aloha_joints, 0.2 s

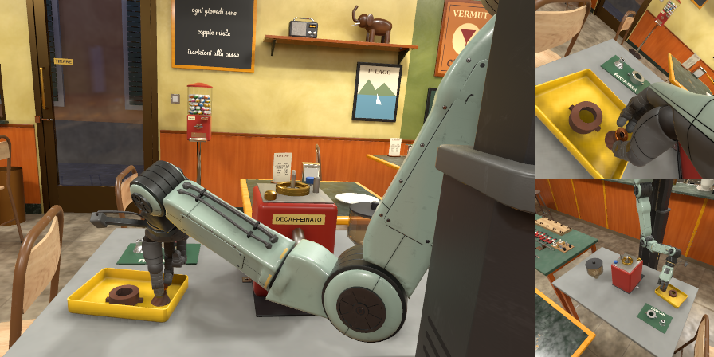R joints -75 14 98 -31 -91 54, 316 498 47, 0 0 -100, 97 25 0, 25, tips 19 34 148, 31 78 150, 8 79 150, -13 49 77. Torso joints 595. Camera -325 216 418, 97 11 -21, 12 -99 5
[-1.305, 0.238, 1.717, -0.549, -1.591, 0.935, 0.22, 0.019, 0.034, 0.148, 0.031, 0.078, 0.150, 0.008, 0.079, 0.150, -0.013, 0.049, 0.077, 0.595]

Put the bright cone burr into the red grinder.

[-1.279, 0.271, 1.735, -0.526, -1.607, 0.860, 0.27, 0.019, 0.031, 0.148, 0.031, 0.081, 0.150, 0.008, 0.081, 0.150, -0.013, 0.049, 0.080, 0.595]
